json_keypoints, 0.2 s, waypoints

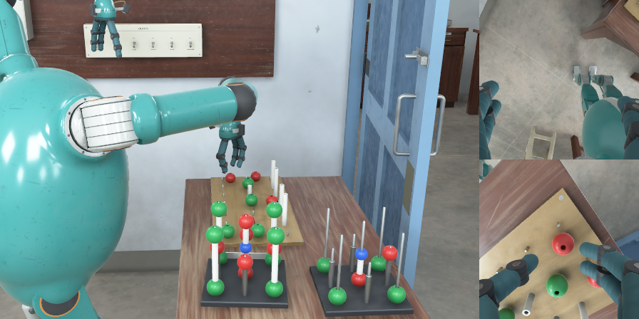R 522 12 60, 0 0 -100, 93 36 0, 46, tips 0 -32 146, 12 31 147, -12 31 147. L 294 327 389, 0 0 -100, 0 -100 0, 126, tips 0 75 145, 12 -74 147, -12 -74 147. Base. Camera -439 -1275 657, 58 74 -34, 79 -61 1
{"right": {"points": [522.7, 12.3, 180.3, 491.5, 0.4, 60.5, 552.8, 23.7, 60.2], "thumb": [0.0, -31.9, 145.6], "index": [11.5, 30.5, 146.9], "middle": [-11.5, 31.0, 146.8]}, "left": {"points": [294.1, 327.1, 509.0, 294.4, 253.8, 389.1, 294.4, 399.9, 388.8], "thumb": [0.0, 75.1, 145.4], "index": [11.5, -74.1, 146.5], "middle": [-11.5, -74.1, 146.5]}, "base": [0.0, 0.0, 0.000]}

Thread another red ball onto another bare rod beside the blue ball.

{"right": {"points": [522.8, 17.3, 178.2, 492.1, 5.7, 58.2, 553.5, 29.4, 58.2], "thumb": [0.0, -32.1, 145.5], "index": [11.5, 31.1, 146.9], "middle": [-11.5, 30.9, 146.8]}, "left": {"points": [294.2, 326.6, 508.9, 294.4, 253.2, 389.0, 294.4, 399.3, 388.7]}, "base": [-0.1, -0.2, 0.000]}
